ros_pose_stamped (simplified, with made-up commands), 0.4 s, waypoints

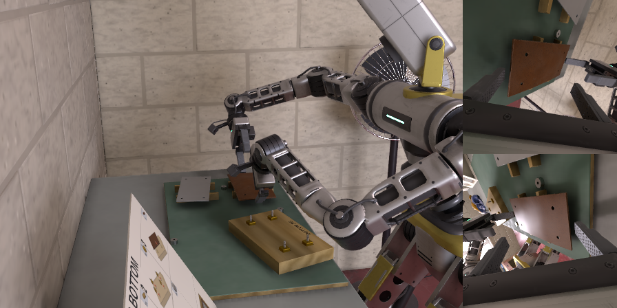R 343 -450 83, 5 76 -64, -5 -64 -77, 110. L 355 -276 83, -5 -76 -64, -5 -64 77, 110. Base. Camera 718 1004 585, -21 -93 -31, -97 23 -2
right_pose: {position: {x: 0.3429, y: -0.4500, z: 0.0832}, orientation: {x: -0.906, y: 0.031, z: -0.011, w: 0.422}}
right_gripper: {position: 0.1100}
left_pose: {position: {x: 0.3549, y: -0.2762, z: 0.0829}, orientation: {x: 0.906, y: -0.032, z: -0.014, w: 0.422}}
left_gripper: {position: 0.1100}
base: {forward: 0.0000, left: 0.0000, turn_left: 0.000}

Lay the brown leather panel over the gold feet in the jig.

right_pose: {position: {x: 0.3437, y: -0.4320, z: 0.0705}, orientation: {x: -0.906, y: 0.031, z: -0.011, w: 0.422}}
left_pose: {position: {x: 0.3536, y: -0.2949, z: 0.0705}, orientation: {x: 0.906, y: -0.032, z: -0.014, w: 0.423}}
